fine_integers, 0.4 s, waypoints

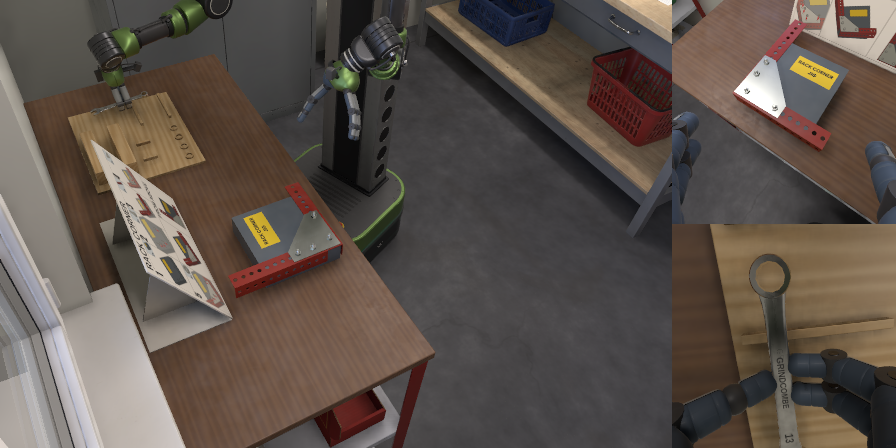R 619 -348 29, -4 8 -100, 41 91 6, 7, tips 0 -13 128, 12 11 130, -12 11 130. L 512 337 258, 62 16 -77, 12 -99 -11, 126, tips 0 75 145, 12 -74 147, -12 -74 147. Base. Camera 1462 1058 1229, -55 -39 -74, -62 78 4
61928,-34801,2929,-6454,-30132,-1089,733,0,-1347,12800,1151,1079,12957,-1152,1113,12964,51223,33749,25838,-28222,-1208,-10055,12610,0,7518,14543,1152,-7408,14653,-1152,-7408,14653,0,0,0

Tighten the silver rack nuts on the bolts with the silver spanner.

62068,-34718,1718,-6614,-30160,-1164,0,0,-139,12091,1152,8,12308,-1151,200,12455,51228,33759,25834,-28224,-1212,-10066,12610,0,7520,14542,1152,-7410,14652,-1151,-7410,14652,-3,-1,-1
